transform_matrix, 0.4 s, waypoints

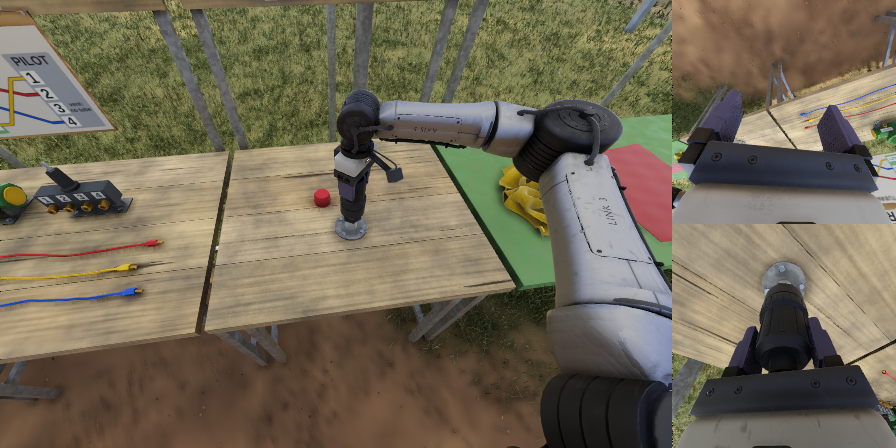R 533 -357 167, 0 0 -100, -29 96 0, 55. L 380 441 385, 5 -2 -100, 90 43 4, 94. Base. Head -39 53. Camera 218 -47 590, 47 -38 -79, -63 -78 0
right matrix: -0.956 -0.295 -0.003 0.533 -0.295 0.956 -0.003 -0.357 0.004 -0.002 -1.000 0.167; gripper: 0.055
left matrix: -0.426 0.903 0.051 0.380 0.904 0.428 -0.021 0.441 -0.041 0.037 -0.998 0.385; gripper: 0.094
base: 0.000 0.000 0.000
head: -0.680 0.918

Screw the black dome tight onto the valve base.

right matrix: -0.969 0.247 -0.004 0.533 0.247 0.969 -0.001 -0.357 0.004 -0.002 -1.000 0.167; gripper: 0.050
